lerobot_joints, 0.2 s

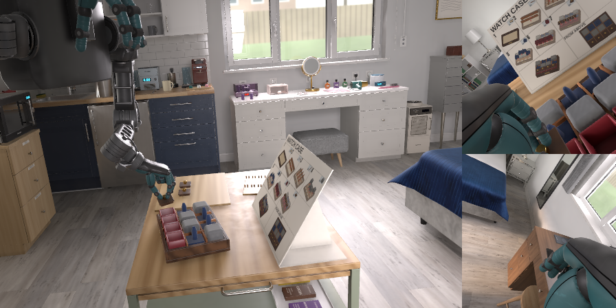R joints 77 67 -49 89 -108 83 -163, 598 -448 607, 0 0 -100, 100 0 0, 96, tips 15 -12 123, 21 106 124, 4 106 125, -13 107 122. L joints -9 4 -56 99 -49 -99 90, 303 39 122, 4 14 -99, -76 -64 -12, 8, tips 15 -34 125, 24 -56 126, 6 -59 126, -10 -41 60. Torso joints 568. Base. Camera 1032 -936 590, -42 87 -28, 91 41 -7
{"right_j1.pos": 76.6, "right_j2.pos": 66.6, "right_j3.pos": -49.0, "right_j4.pos": 89.5, "right_j5.pos": -107.7, "right_j6.pos": 83.3, "right_j7.pos": -163.0, "right_grip.pos": 100, "right_thumb_x.pos": 15.0, "right_thumb_y.pos": -12.0, "right_thumb_z.pos": 123.1, "right_index_x.pos": 21.1, "right_index_y.pos": 105.6, "right_index_z.pos": 124.2, "right_middle_x.pos": 4.0, "right_middle_y.pos": 106.3, "right_middle_z.pos": 125.3, "right_ring_x.pos": -12.5, "right_ring_y.pos": 106.7, "right_ring_z.pos": 121.6, "left_j1.pos": -8.5, "left_j2.pos": 4.3, "left_j3.pos": -55.6, "left_j4.pos": 99.4, "left_j5.pos": -48.5, "left_j6.pos": -98.5, "left_j7.pos": 90.3, "left_grip.pos": 8, "left_thumb_x.pos": 15.1, "left_thumb_y.pos": -34.5, "left_thumb_z.pos": 124.7, "left_index_x.pos": 23.9, "left_index_y.pos": -56.2, "left_index_z.pos": 125.7, "left_middle_x.pos": 6.0, "left_middle_y.pos": -58.9, "left_middle_z.pos": 125.8, "left_ring_x.pos": -9.8, "left_ring_y.pos": -41.1, "left_ring_z.pos": 60.4, "t1.pos": 568.3, "forward.pos": 0.0, "left.pos": 0.0, "turn_left.pos": 0.0}

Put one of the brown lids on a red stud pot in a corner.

{"right_j1.pos": 76.7, "right_j2.pos": 66.6, "right_j3.pos": -48.9, "right_j4.pos": 89.4, "right_j5.pos": -107.7, "right_j6.pos": 83.4, "right_j7.pos": -163.1, "right_grip.pos": 100, "right_thumb_x.pos": 14.9, "right_thumb_y.pos": -12.0, "right_thumb_z.pos": 123.1, "right_index_x.pos": 21.1, "right_index_y.pos": 105.6, "right_index_z.pos": 124.3, "right_middle_x.pos": 3.9, "right_middle_y.pos": 106.3, "right_middle_z.pos": 125.3, "right_ring_x.pos": -12.6, "right_ring_y.pos": 106.7, "right_ring_z.pos": 121.6, "left_j1.pos": -7.2, "left_j2.pos": 2.0, "left_j3.pos": -55.5, "left_j4.pos": 93.8, "left_j5.pos": -49.1, "left_j6.pos": -97.6, "left_j7.pos": 93.4, "left_grip.pos": 0, "left_thumb_x.pos": 15.1, "left_thumb_y.pos": -41.4, "left_thumb_z.pos": 122.7, "left_index_x.pos": 22.9, "left_index_y.pos": -54.0, "left_index_z.pos": 124.9, "left_middle_x.pos": 5.8, "left_middle_y.pos": -55.4, "left_middle_z.pos": 124.4, "left_ring_x.pos": -9.8, "left_ring_y.pos": -41.1, "left_ring_z.pos": 59.4, "t1.pos": 567.7, "forward.pos": -0.1, "left.pos": -0.2, "turn_left.pos": 0.0}
